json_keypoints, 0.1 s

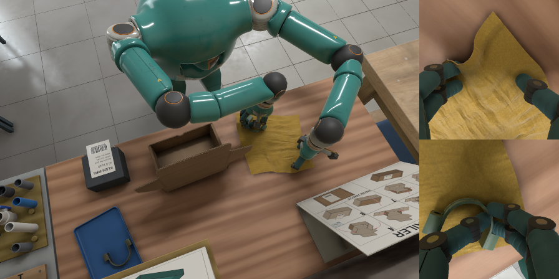R 401 97 800, 2 -17 -99, -50 -86 14, 0, tips 0 -6 143, 12 5 146, -12 6 146. L 574 214 797, 0 0 -100, 64 -77 0, 60, tips 0 39 145, 12 -38 146, -12 -38 146. Base. Camera 715 -179 1646, -33 13 -93, 33 94 1
{"right": {"points": [399.0, 117.5, 918.2, 406.3, 105.9, 798.6, 396.3, 88.7, 801.3], "thumb": [0.0, -5.9, 143.4], "index": [11.5, 5.4, 146.4], "middle": [-11.5, 6.2, 145.5]}, "left": {"points": [574.9, 214.2, 917.0, 599.6, 183.4, 796.8, 549.0, 245.0, 797.1], "thumb": [0.0, 38.8, 145.4], "index": [11.5, -37.9, 146.3], "middle": [-11.5, -38.0, 146.3]}, "base": [0.0, 0.0, 0.000]}

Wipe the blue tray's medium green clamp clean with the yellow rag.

{"right": {"points": [434.9, 142.0, 930.1, 441.4, 129.8, 810.5, 431.5, 112.6, 813.4], "thumb": [0.0, 13.2, 132.9], "index": [11.5, -11.5, 137.6], "middle": [-11.5, -10.1, 137.5]}, "left": {"points": [576.2, 217.2, 904.8, 601.7, 184.5, 785.0, 549.3, 247.7, 784.7], "thumb": [0.0, 40.8, 146.4], "index": [11.5, -38.9, 148.3], "middle": [-11.5, -39.0, 146.6]}, "base": [0.2, 0.1, 0.000]}
